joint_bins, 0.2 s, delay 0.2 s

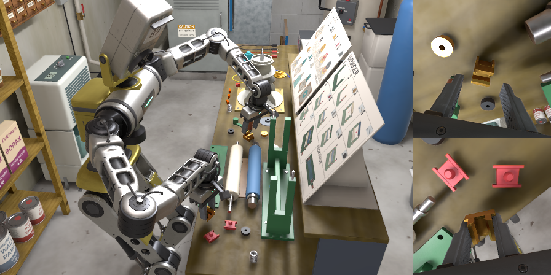R joints 77 54 -92 126 77 -85 -82, 338 -184 48, 0 0 -100, -43 -90 0, 28. L joints 105 51 -125 99 -82 81 4, 410 308 56, -20 16 -97, -64 -77 0, 52. Torso joints 357. Base. Camera 551 -1046 949, -19 80 -57, 98 21 -3

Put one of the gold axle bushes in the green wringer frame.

123 127 125 126 122 132 128 58 128 128 128 128 128 128 128 120 128 128 128 128
